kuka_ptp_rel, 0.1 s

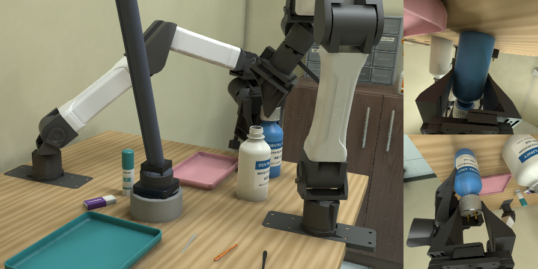R joints 23 -10 107 68 61 -62, 287 -152 156, 2 53 -85, -100 2 -1, 44. L joints 46 53 54 73 21 -92, 290 -147 69, -68 -64 -36, 68 -73 2, 63. Camera -734 -355 403, 90 33 -29, 35 -94 3

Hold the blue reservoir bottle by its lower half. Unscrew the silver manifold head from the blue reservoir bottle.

R: PTP_REL {A1 0.00, A2 0.00, A3 0.00, A4 -0.13, A5 0.09, A6 1.24}
R: GRIP(56.1)
L: GRIP(53.3)
